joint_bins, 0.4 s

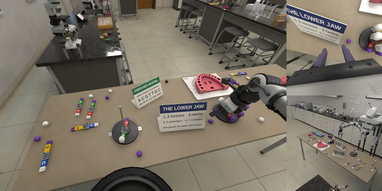R joints 115 103 -94 100 -65 70 -43, 526 -430 177, 28 14 -95, 41 -91 -1, 47. Torso joints 683. Base. Head -13 46. Camera 249 -18 655, 68 -15 -72, -22 -98 0

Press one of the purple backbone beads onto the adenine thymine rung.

136 91 130 99 135 104 109 109 128 128 128 128 128 128
